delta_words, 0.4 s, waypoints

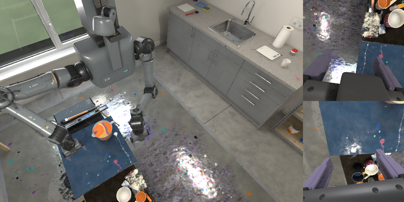R -480 1095 409, -2 100 2, 77 0 64, 94. L -78 1119 490, 8 99 -15, -88 0 -48, 94. Base. Camera 1535, -1 80 60, 100 1 0

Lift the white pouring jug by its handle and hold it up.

R left 81 down 48 away 56 tipaway 2 ccw 9 tipleft 2 L left 62 down 34 away 69 tipnear 3 cw 19 tipright 1 B500500500
